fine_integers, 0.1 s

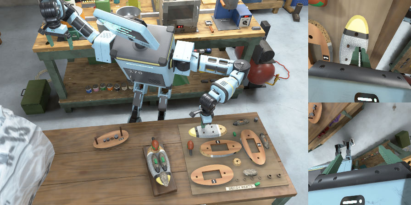R 308 -392 444, 0 0 -100, 0 -100 0, 110. L 340 439 49, -1 0 -100, -93 -36 0, 7. Base. Camera 1264 416 1221, -65 -19 -74, -27 96 -1
30769,-39215,44426,-31410,-26,22,11000,33961,43860,4881,25891,-17767,-80,670,0,0,0

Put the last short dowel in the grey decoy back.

30780,-39211,44445,-31410,-26,23,11000,33961,43860,4581,25899,-17760,-79,0,1,-2,0
